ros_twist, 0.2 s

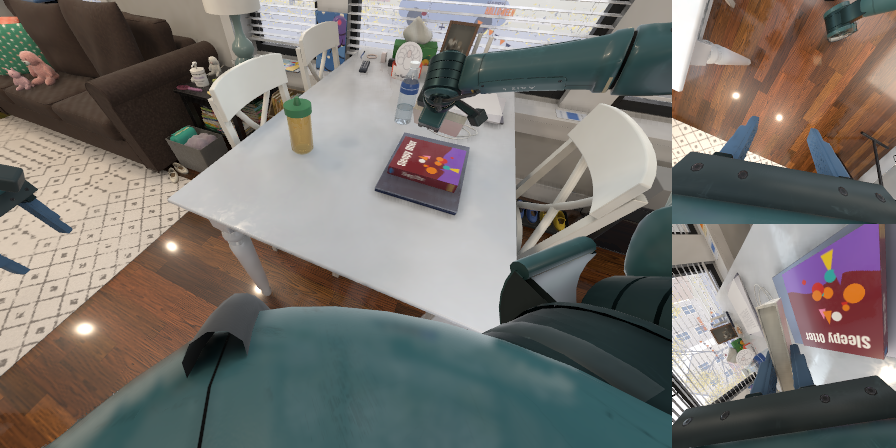R 567 -466 182, 53 -55 -65, -37 54 -76, 18. L 462 349 156, -1 0 -100, -88 47 0, 68. Camera 101 -26 472, 59 -21 -78, -34 -94 0

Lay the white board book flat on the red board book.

right_twist: {linear: {x: 0.007, y: -0.047, z: -0.033}, angular: {x: -0.20, y: 0.12, z: 0.20}}
right_gripper: {position: 0.000}
left_twist: {linear: {x: 0.000, y: 0.000, z: 0.000}, angular: {x: 0.00, y: 0.00, z: 0.00}}
left_gripper: {position: 0.068}
